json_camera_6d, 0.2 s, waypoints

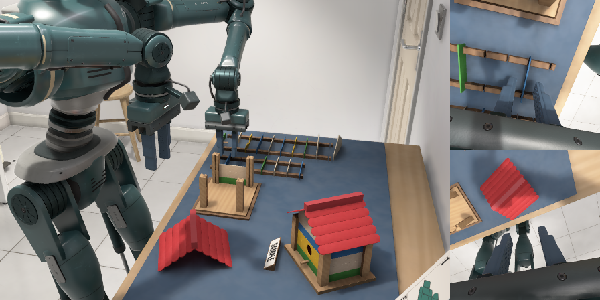R -126 15 959, 1 90 44, -39 41 -82, 40. L 7 4 1402, 2 90 44, -96 -10 25, 27. Base. Camera 1513, -1 -90 -44
{"right": {"position": [-0.126, 0.015, 0.959], "rotation": [0.919, 0.167, -0.358, -0.395, 0.406, -0.824], "gripper": 0.040}, "left": {"position": [0.007, 0.004, 1.402], "rotation": [-0.265, 0.426, -0.865, -0.964, -0.100, 0.246], "gripper": 0.027}, "base": [0.000, 0.000, 0.000]}

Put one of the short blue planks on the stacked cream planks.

{"right": {"position": [-0.126, 0.015, 0.959], "rotation": [0.919, 0.167, -0.358, -0.395, 0.406, -0.824], "gripper": 0.040}, "left": {"position": [0.007, 0.012, 1.408], "rotation": [-0.231, 0.429, -0.873, -0.973, -0.086, 0.216], "gripper": 0.020}, "base": [0.000, 0.000, 0.000]}
